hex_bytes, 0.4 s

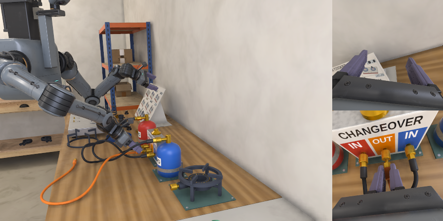R -150 469 1266, 67 71 21, 30 0 -95, 15. L -80 201 1740, 78 43 46, 13 60 -79, 94. Base. Camera 1344, -1 21 98, 100 3 0

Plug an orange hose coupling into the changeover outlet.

83280281E8098037F9FF6800800800800800800000800800800
